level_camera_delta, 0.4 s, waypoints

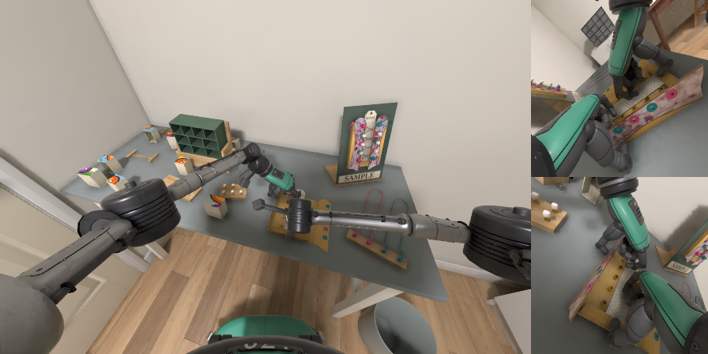R 87 535 296, -3 100 -7, 32 7 95, 32, tips 15 14 108, 16 79 108, 6 43 74, -10 40 66, -21 39 59. L 71 535 401, 16 99 -1, -94 16 30, 33, tips 16 -13 108, 16 -79 109, 6 -43 74, -10 -41 65, -22 -39 59. Base. Head 0 41. Camera 538, 0 72 69, 100 0 0

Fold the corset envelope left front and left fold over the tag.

R500518496496499500505t500499501i499509506m500500500r500500500l499500500 L505497501499500500499t500498501i500500500m500500500r500500499l500500500 B500500500
